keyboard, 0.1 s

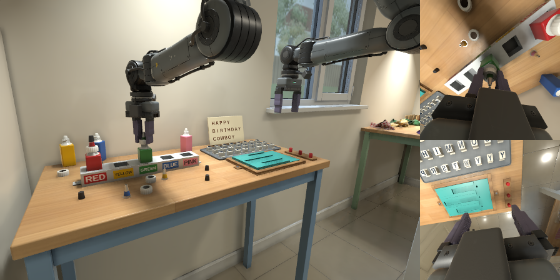R 316 64 871, 0 100 0, 85 0 52, 94. L -214 155 676, 0 100 0, -96 0 29, 30. Base. Camera 269, 0 22 98, 100 -2 0

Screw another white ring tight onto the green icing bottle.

L> e12 x8
